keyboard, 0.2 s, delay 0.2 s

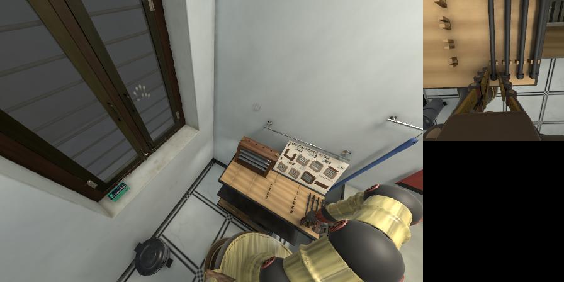R 640 1114 183, 0 100 -1, 84 0 -55, 21. Base. Camera 1158, 0 77 64, 100 0 0

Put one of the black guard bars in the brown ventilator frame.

> f1 x9
